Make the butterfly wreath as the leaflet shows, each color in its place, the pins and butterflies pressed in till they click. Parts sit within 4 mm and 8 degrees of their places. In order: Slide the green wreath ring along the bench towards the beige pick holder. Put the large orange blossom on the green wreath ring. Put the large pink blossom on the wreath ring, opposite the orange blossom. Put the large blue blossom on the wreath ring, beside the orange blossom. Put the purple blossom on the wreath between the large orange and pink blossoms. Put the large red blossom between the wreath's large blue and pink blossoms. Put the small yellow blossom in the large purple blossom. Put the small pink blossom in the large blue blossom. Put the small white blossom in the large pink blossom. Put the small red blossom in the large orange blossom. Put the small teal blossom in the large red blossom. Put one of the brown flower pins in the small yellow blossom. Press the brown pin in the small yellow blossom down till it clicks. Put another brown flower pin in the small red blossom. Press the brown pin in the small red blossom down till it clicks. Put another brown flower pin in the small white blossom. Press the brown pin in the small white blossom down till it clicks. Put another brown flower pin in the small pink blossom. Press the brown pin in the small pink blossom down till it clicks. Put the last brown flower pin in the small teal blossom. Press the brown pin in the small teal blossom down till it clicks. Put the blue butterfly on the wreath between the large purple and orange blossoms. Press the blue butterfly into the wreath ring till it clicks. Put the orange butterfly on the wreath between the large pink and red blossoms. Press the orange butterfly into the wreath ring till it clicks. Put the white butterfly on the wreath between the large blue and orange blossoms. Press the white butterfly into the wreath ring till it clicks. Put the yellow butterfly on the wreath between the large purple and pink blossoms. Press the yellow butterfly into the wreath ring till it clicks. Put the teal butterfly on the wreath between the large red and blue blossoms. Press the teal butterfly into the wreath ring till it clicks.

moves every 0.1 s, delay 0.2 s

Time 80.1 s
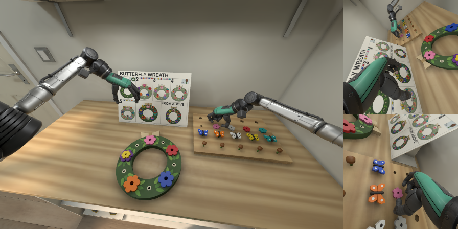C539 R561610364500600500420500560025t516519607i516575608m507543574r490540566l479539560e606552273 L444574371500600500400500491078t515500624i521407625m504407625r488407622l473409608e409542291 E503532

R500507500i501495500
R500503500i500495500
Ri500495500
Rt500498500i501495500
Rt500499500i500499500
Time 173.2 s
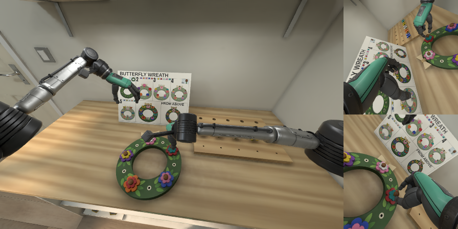C539 R500599328500600501477499597011t515529625i515565626m506544572r490540566l478540559e589549286 L444574371500600500400500491078t515500624i521407625m504407625r488407622l473409608e409542291 E503532

R498508504
R500511500
R501517499
R501521500
R500521501
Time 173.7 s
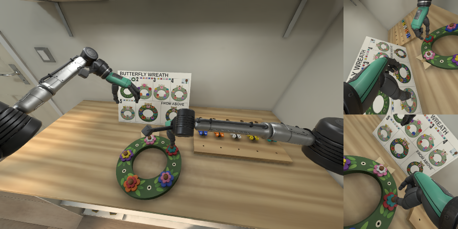C539 R499601331500600501477499597012t515527625i515565626m506544574r490540566l479539560e588550287 L444574371500600500400500491078t515500624i521407625m504407625r488407622l473409608e409542292 E503532

R501521500
R502522500
R503516501t503503500
R503508502
R502500502
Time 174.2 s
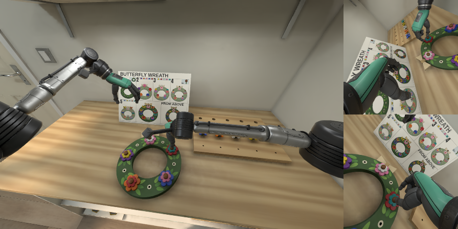C539 R498603331499600500477500597011t513528624i515565626m506544574r490540566l479539560e588551287 L444574371500600501400500491078t515500624i521407625m504407625r488407622l473409608e409542292 E503532

R501494501t502503500e502494500
R501493500
R500495499t500501500
Rt499499500
hold
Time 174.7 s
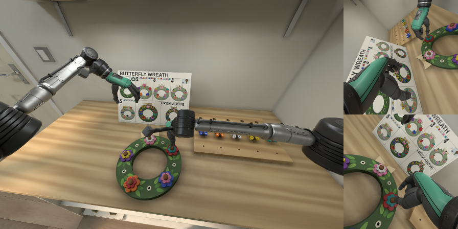C539 R499601331500600501477499597009t516530624i515565626m506544574r490540566l479539560e588550286 L444574371500600500400500491078t515500624i521407625m504407625r488407622l473409608e409542291 E503532

R501499501500499500500t499497500i499502500
R508496503500496500500t500492500i500507500
R517492507500490500500t500487500i500512500
R528494511499479500500
R536497515499469500500
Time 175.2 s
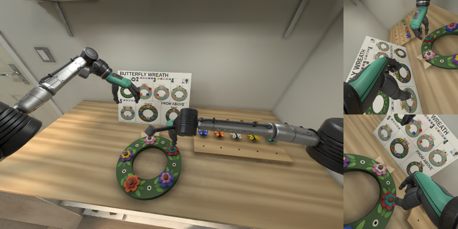C539 R502599332500600501470499595020t515522624i515571626m506544574r490540566l479539560e593548284 L444574370500600500400500491078t515500624i521407625m504407625r488407622l473409608e409542291 E503532

R538498516500464500500
R535498515501464501500
R532499514501465501500
R532500514500465500500
R535502515500465500500
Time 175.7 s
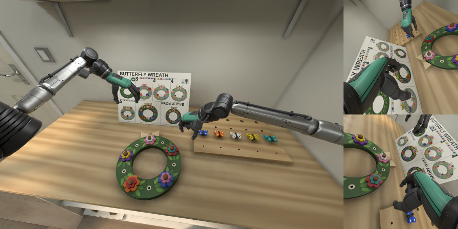C539 R521598340500600501420500560030t515516624i515578626m506544574r490540566l479539560e606545274 L444574371500600500400500491078t515500624i521407625m504407625r488407622l473409608e409542291 E503532

R539504516500465500500
R533508513500473501500e492505507
R521511509500485501500
R511510505
R504504501501498499500
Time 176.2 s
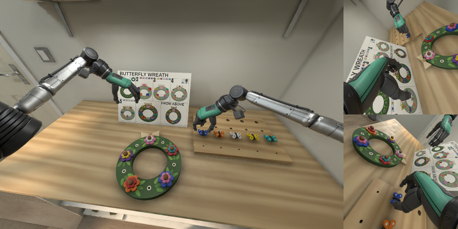C539 R537600347500600500401500515030t515516624i515578626m506544574r490540566l479539560e604548275 L444574370499600500400500491078t515500624i521407625m504407625r488407622l473409608e409542291 E503532

hold
hold
hold
R499507501
R499513501499500499500t500504500i500496500
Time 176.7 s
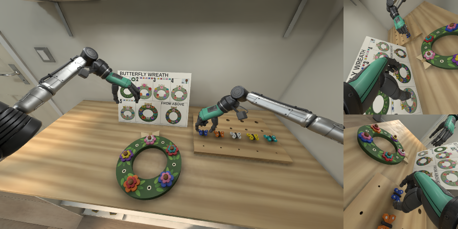C539 R539602348500600501401500512030t515516624i515578626m506544574r490540566l479539560e604549276 L444574370500600500400500491078t515500624i521407625m504407625r488407622l473409608e409542291 E503532

R500513500t500506500i500494500
R500507500
R500503500t500504500i500494499
Rt500504500i500494499
R500500499i500494500
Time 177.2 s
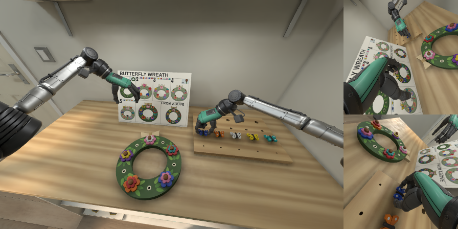C539 R539607348501600500401501512022t515521624i515572626m506544574r490540566l479539560e603550276 L444574370500600500400500491078t515500624i521407625m504407625r488407622l473409608e409542291 E503532

Ri500496499l500500499
Rt501509498i501491498m500500497r500500497l500500498
Rt501515496i502486496l500500497
Rt501516496m500500497r500500497l501500497
Rt501516496i502484496m500500497r500500497
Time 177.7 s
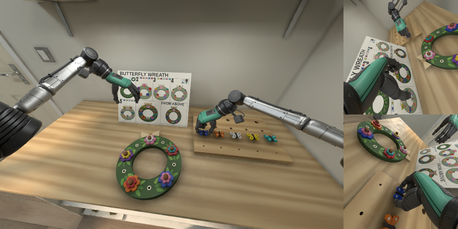C539 R539607348501600500401501512019t515522624i516569625m506544572r490540564l479539558e603551276 L444574370500600500400500491078t515500624i521407625m504407625r488407622l473409608e409542291 E503532

Rt501515497m500500497r500500497l501501497
Rm500500497
R500499500m500500497r500500497l500500498
R500496500m500500497l500500498
R500492500m500500497r499501497l500500498
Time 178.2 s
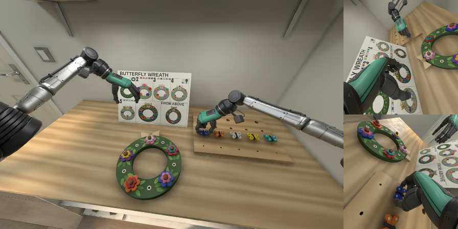C539 R539607348501600500401501512018t515523624i516569625m506544568r491540561l479540554e603551276 L444574370500600500400500491078t515500624i521407625m504407625r488407622l473409608e409542291 E503532

R500487500
R499483499m500500497l500501499
R494477496
R486473492500499500500m500501498r500501499l500501499
R471478484501498500500e499490503
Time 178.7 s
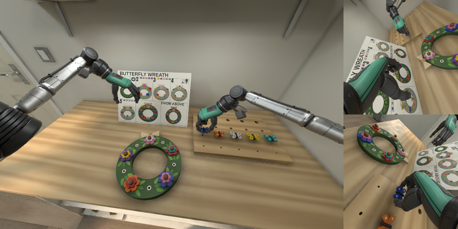C539 R538599348501600500401501512018t515523624i516569625m506544563r490541557l479541552e603548276 L444574370500600500400500491078t515500624i521407625m504407625r488407622l473409608e409542291 E503532

R459486478501497500500e496492505
R454494475501496500500i501485496r500501499l500501499e492497507
R453498475501496501500e489500509
R452500474501496501500e487500511
R453500474501495500500
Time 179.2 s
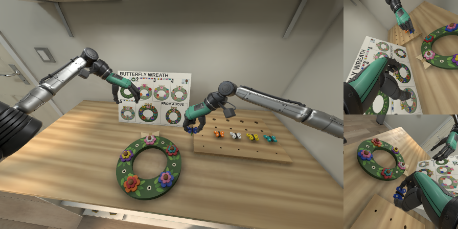C539 R520593338501600502400501506019t515523624i515569625m506545563r490542556l478542551e602545278 L444574371500600500400500491078t515500624i521407625m504407625r488407622l473409608e409542291 E503532

R453499475501495500500
R452498475501495501500
R452499474501495501500
R453500474501495500500e473497514
R454499474502496500500e471495514
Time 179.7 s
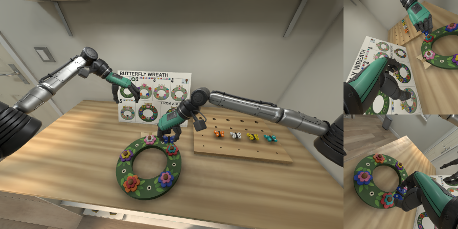C539 R491593323500600504400500496019t515523624i515569625m506545563r490542556l478542551e589546287 L444574370500600500400500491078t515500624i521407625m504407625r488407622l473409608e409542291 E503532

R453499474501496501500e468498513
R453501474501496501500e465500512
R453501476501496501500e463499510
R455507476501497501500
R459513478501498501500
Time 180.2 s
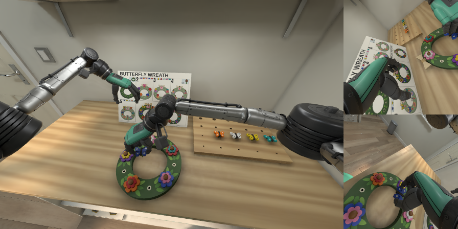C539 R465593309500600506401501488019t515523624i515569625m506545563r490542556l478542551e571545294 L444574371500600500400500491078t515500624i521407625m504407625r488407622l473409608e409542291 E503532

R473518484
R487519493
R496513498
R500504499500500500500
hold
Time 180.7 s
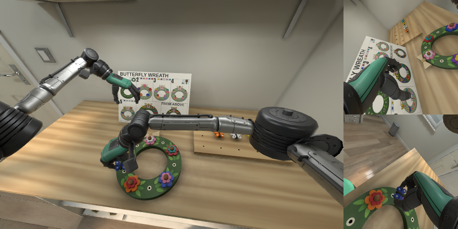C539 R452602302499600507401500486019t515523624i515569625m506545563r490542556l478542551e559549294 L444575371500600500400500491078t515500624i521407625m504407625r488407622l473409608e409542291 E503532

hold
hold
hold
R499502500499499498500
R498504500498499497500t500516496r500501500
R499505500
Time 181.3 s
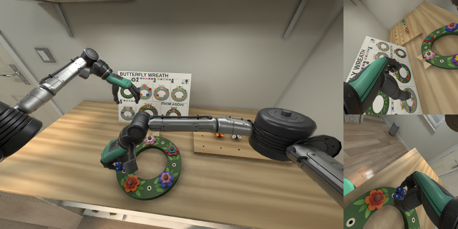C539 R452602302500600506401501486019t515523624i515569625m506545563r490542556l478542551e558549295 L444575371500600500400500491078t515500624i521407625m504407625r488407622l473409608e409542291 E503532

R500507500
R500509500
R500510500t501512498i502489498
R500506500t500504499i501496499
Rt500499500i500501500
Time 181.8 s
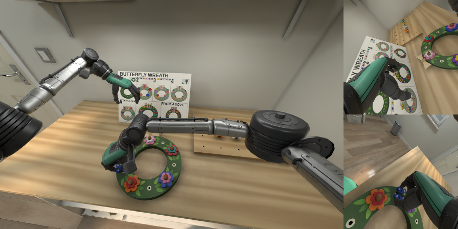C539 R452607302502600505401503486019t514523624i515569625m506545563r490543556l478542551e557551294 L444575371500600500400500491078t515500624i521407625m504407625r488407622l473409608e409542291 E503532

Rt500499500
Rt500498500i499501500
Rt500498500i500502500
Rt500497500i500503500
hold
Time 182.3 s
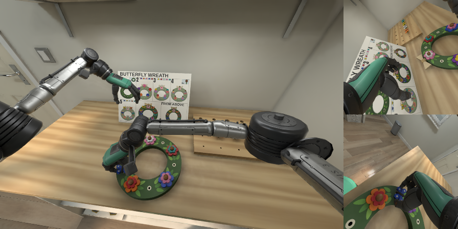C539 R452607302502600505401503486022t514520624i514571625m506545563r490543556l478542551e557551294 L444575371500600500400500491078t515500624i521407625m504407625r488407622l473409608e409542291 E503532

Rt500499500i500502500m500499505r500500503l500499501
Rt501500500m500499506r500498506l501498505
Rm500501507r500499504l500498504
Rm500500506r500498506l501498506
Rm500500505
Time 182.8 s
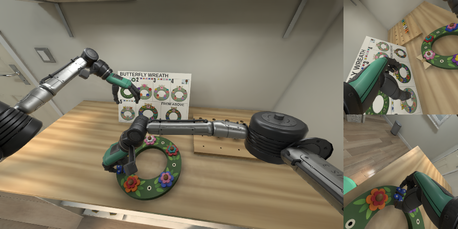C539 R452607302502600505401503486025t514518624i514574625m506544567r490542560l478540553e557551294 L444575371500600500400500491078t515500624i521407625m504407625r488407622l473409608e409542291 E503532

Rm500499504r500498503l501500504
Rm500500502r500500502l500500502
R500498500r500500502
R500493500m500500501
R500488499t500503500i500497500
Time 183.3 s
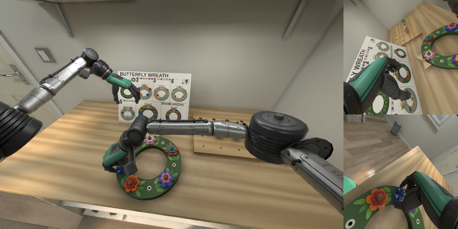C539 R452607302502600505401503486025t515518624i514575625m506543574r490540565l479539559e557551294 L444575371500600500400500491078t515500624i521407625m504407625r488407622l473409608e409542291 E503532

R500491500499500500500t500508500i500492500
R500497502498500500500t500503500i501496500
R500499502498500500500t501517496i502483496m500500498r500500498l500500499
R501499502498500501500t500502500i500496500m500501500r499500500l501500500
R501499502498500501500t500502501i500497501e501499501
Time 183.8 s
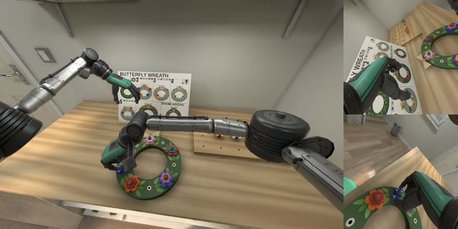C539 R452604303502600503401502486015t515525624i515567625m506543574r490540566l478539559e557550294 L444575371500600500400500491078t515500624i521407625m504407625r488407622l473409608e409542291 E503532

R500500502498500501500t499497502i499503502m500500501r500500501
R500504501t501507499i501492498r501500500
R500509500t503524492i504476491m500500497r500500497l500501498
R500512499t500501500i500501500m500500501r500499500l500500501
R500515499t499496501i498509502m500500501r500500501l500500501
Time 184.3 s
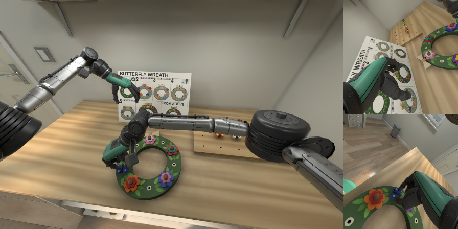C539 R452604304500600500401500485002t516533623i517556623m506544573r490540565l479539559e558551294 L444574370500600500400500491078t515500624i521407625m504407625r488407622l473409608e409542291 E503532

R499517499t499495502i497514504
R500518500t500494502
R500512500t500494502i498511503
R501506500i498513503
R500499500t500493502i498514503
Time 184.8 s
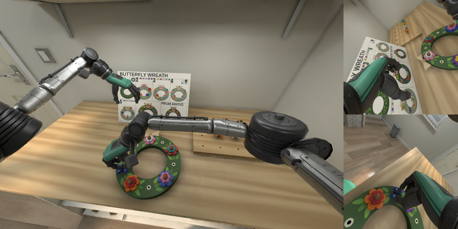C539 R452605304500600501401500486003t515532623i516558624m506544574r490540566l479539560e557551295 L443574371499600500400499491078t515500624i521407625m504407625r488407622l473409608e408542292 E503532

R500493500t500492502i498515503
R500493500t500497501i498512502
Rt500502499i500497499
Rt500504499i501493499
hold
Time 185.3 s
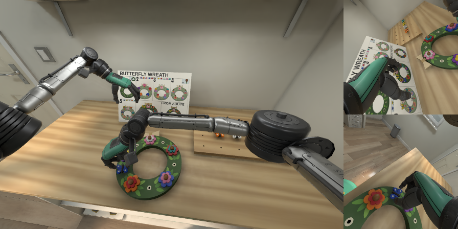C539 R452602303501600500401501485018t515525625i514573627m506544574r490540566l479539560e558550294 L444574370500600500400500491078t515500624i521407625m504407625r488407622l473409608e409542291 E503532

R501499500t500498500i500500499
R507493502t500491500i500507499
R515487505t500487500i500512500
R530488511500501500500i500510500e527492498
R544493517500502500500e538494495
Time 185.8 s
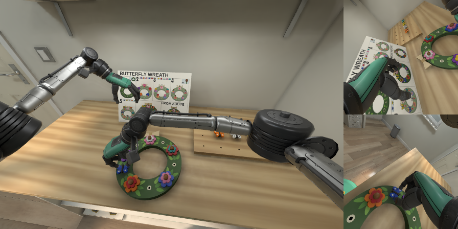C539 R456600304501600500401501486021t515522624i515572625m506544574r490540566l479539560e561549294 L444574370500600500400500491078t515500624i521407625m504407625r488407622l473409608e409542291 E503532

R550497520500503500500e543497491
R551499520500504500500e542500489
R551500520500504500500e540500486
R551501520499504499500e537500484
R551499520500504499500e534499483
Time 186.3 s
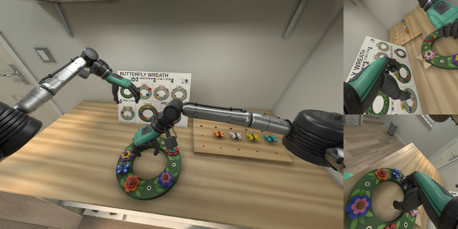C539 R478598314500600501400500491030t515516624i515578625m506544574r490540566l479539560e579547291 L444574370500600500400500491078t515500624i521407625m504407625r488407622l473409608e409542291 E503532

R551500519500505500500e532500482
R551501520500505500500e529499481
R551500520500505499500e525498481
R550500520500505499500e522498482
R550501520499504500500e520499483
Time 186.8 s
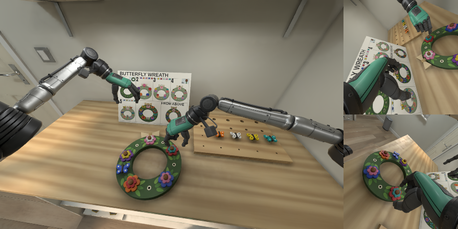C539 R509598326500600501400500501030t515516624i515578625m506544574r490540566l479539560e600547279 L444574371500600500400500491078t515500624i521407625m504407625r488407622l473409608e409542291 E503532

R551500520500504500500e518500483
R551500520500504500500e515498485
R551500520500504500500
R550501520500503499500
R550502520500503499500
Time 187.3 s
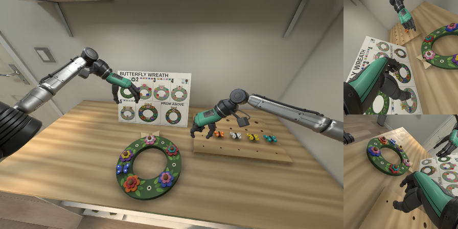C539 R537598337499600501400499509030t515516624i515578625m506544574r490540566l479539560e610547270 L444574371500600500400500491078t515500624i521407625m504407625r488407622l473409608e409542291 E503532

R547505518
R535510513500501500500
R521512509
R509508504
R502502501
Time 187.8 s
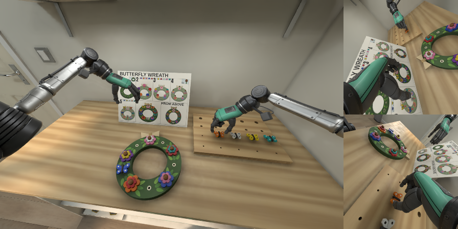C539 R558602345499600500401499512030t515516624i515578625m506544574r490540566l479539560e611548268 L444574371500600500400500491078t515500624i521407625m504407625r488407622l473409608e409542291 E503532

hold
hold
hold
R500507500500500499500e499498502
R500513501t500503500i500497500
R500512501t500506500i500495500
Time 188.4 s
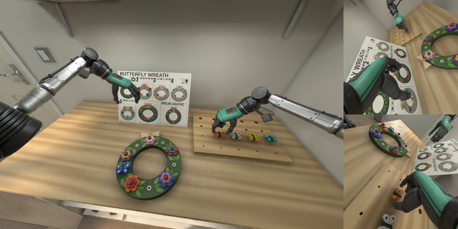C539 R559603346500600501401500512030t515516624i515578625m506544574r490540566l479539560e611548268 L444574371500600500400500491078t515500624i521407625m504407625r488407622l473409608e409542291 E503532

R500508500
R500503500t500505500i500495500
Rt500504500i500495500
Rt500504500
Rt500502500i500498500
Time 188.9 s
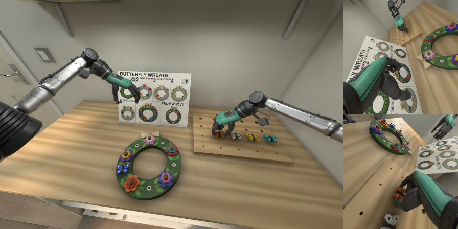C539 R559608346501600500401501512022t515521624i515573625m506544574r490540566l479539560e610549269 L444574371500600500400500491078t515500624i521407625m504407625r488407622l473409608e409542291 E503532

Rt501508498i501492498m500500498r500500498l500500498
Rt501513497i502486497m500500497r500500497
Rt501515496i502485496m500500497l501500497
Rt501516496i502484496m500500497r500500497
Rm500500497r500500497l501501497
Rm500500497
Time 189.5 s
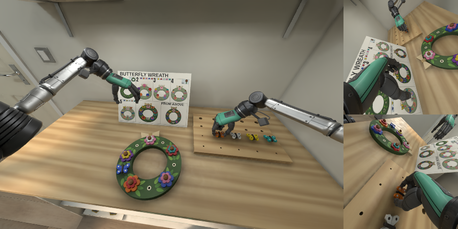C539 R559608346501600500401501512018t515524624i516570625m507544571r490540563l479539557e610549269 L444574371500600500400500491078t515500624i521407625m504407625r488407622l473409608e409542291 E503532

R500499500m500500497r500500497l500500498
R500496500m500500497r500500497l500500498
R500492500
R500487499m500500497r500501497l500501498
R498483499
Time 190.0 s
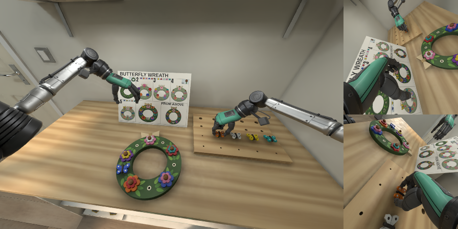C539 R559606346501600500401501512018t515524624i515570625m507544566r491540559l479540553e610549269 L444574371500600500400500491078t515500624i521407625m504407625r488407622l473409608e409542291 E503532

R487481498500499500500
R474482496500498500500m500501498r499501499l500501499
R460488495500497500500
R450494494501495500500e487498515
R445497492502493500500r500501499e484498517
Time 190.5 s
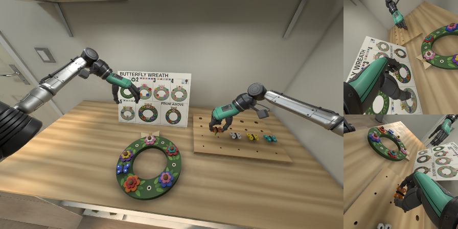C539 R549598345501600501400501509018t515524624i515570625m507545563r490542557l478541552e609547271 L444574371499600500400500491078t515500624i521407625m504407625r488407622l473409608e409542291 E503532

R445498492502493500500e481500518
R445499492502493500500e478502519
R445500492502493500500e475502520
R445500492502493501500e473502519
R445499493502494501500e470502519
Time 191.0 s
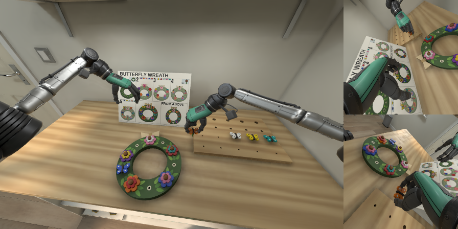C539 R519597340501600504400502496018t515524624i515570625m507545563r490542556l478541551e597547281 L444574371499600500400499491078t515500624i521407625m504407625r488407622l473409608e409542291 E503532

R446501493501495501500e468502518
R449505493501496501500e467503516
R462509494501497500500
R477512496
R490508498
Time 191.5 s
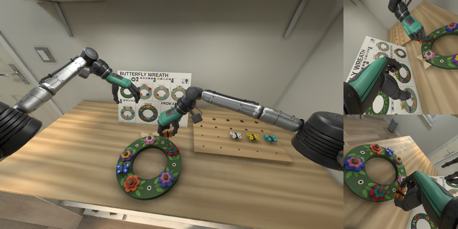C539 R493598337500600506401501487018t515524624i515570625m507545563r490542556l478541551e584548289 L444574371500600500400500491078t515500624i521407625m504407625r488407622l473409608e409542291 E503532

hold
R500500500
hold
hold
hold
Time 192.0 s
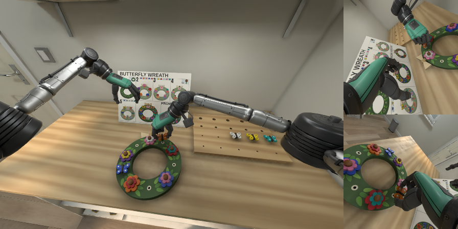C539 R489601337500600506401501486018t515524624i515570625m507545563r490542556l478541551e579549290 L444574371500600500400500491078t515500624i521407625m504407625r488407622l473409608e409542291 E503532

R501502499501501501500
R501504499501502501500
R501506499
R500507500
R500509500
R500510500t501511498i501488498
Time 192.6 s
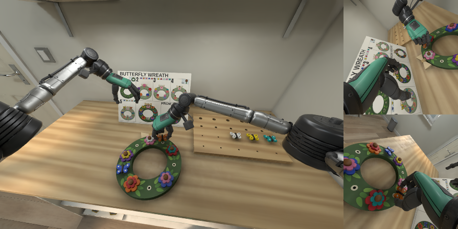C539 R489604336499600507401500488018t515524624i515570625m507545563r490542556l478541551e580551290 L444574371500600500400500491078t515500624i521407625m504407625r488407622l473409608e409542291 E503532

R500506500501500500500t500504499i500496499
Rt500499500i500501500
Rt500499500
Rt500498500i500502500
Rt500498500i500502500
